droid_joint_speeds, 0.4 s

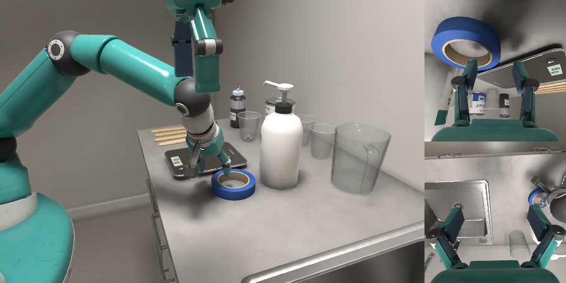R joints -14 25 45 -21 114 6, 473 -246 324, 0 0 -100, 0 100 0, 96. L joints -35 54 70 -47 72 103, 582 -1 57, 30 36 -88, -77 64 0, 56. Torso joints 514. Camera 380 -588 396, 29 87 -40, 95 -33 -2

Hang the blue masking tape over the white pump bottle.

[0.00, -0.01, 0.01, 0.00, 0.00, 0.00, 0.00, 0.06, 0.08, 0.05, -0.07, -0.11, 0.07, 0.42, 0.000]
